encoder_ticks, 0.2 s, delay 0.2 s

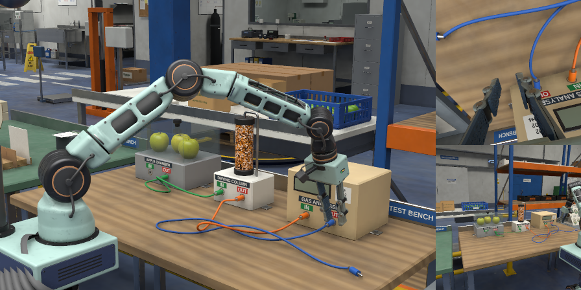R joints 24 50 -24 67 37 55 -55, 618 -374 100, 33 0 -94, 2 100 1, 32. Torso joints 287. Base. Camera -743 -1184 651, 72 65 -22, 67 -74 0
2320,2613,1771,2812,2472,2677,1418,32,287,0,0,2048

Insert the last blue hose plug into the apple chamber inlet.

2263,2578,1686,2845,2459,2653,1649,32,287,0,0,2048
